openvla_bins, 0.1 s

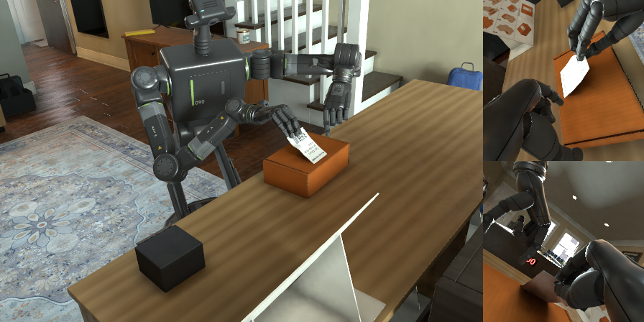R 168 -88 1352, 65 73 -20, 40 -55 -73, 0, tips 15 42 124, 21 52 125, 4 52 125, -12 45 120, -28 49 109. L 285 -111 1389, 10 83 55, 41 -54 73, 48, tips 15 -3 124, 15 -90 126, 6 -43 75, -10 -40 66, -22 -39 60. Base. Camera 728, -6 -88 -48

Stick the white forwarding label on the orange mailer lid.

126 132 132 128 128 128 0 128 128 128 128 128 128 128 128 128 128 128 128 128 128 128 121 134 119 131 132 129 128 128 128 128 128 128 128 128 128 128 128 128 128 128 128 128 128 128 128
